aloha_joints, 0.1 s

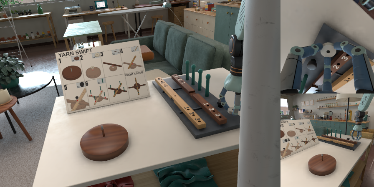R joints 14 30 120 5 21 -111, 383 -105 63, 0 0 -100, -3 100 0, 32, tips 0 -21 146, 22 13 146, -22 13 146. Torso joints 268. Base. Camera -224 371 531, 87 -16 -47, -23 -97 -9
[0.249, 0.531, 2.099, 0.091, 0.373, -1.930, 0.22, 0.000, -0.021, 0.146, 0.022, 0.013, 0.146, -0.022, 0.013, 0.146, 0.268, 0.000, 0.000, 0.000]

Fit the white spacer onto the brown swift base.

[0.233, 0.499, 2.109, 0.080, 0.392, -1.902, 0.12, 0.000, -0.009, 0.141, 0.006, 0.004, 0.139, -0.006, 0.004, 0.139, 0.268, 0.000, 0.000, 0.000]
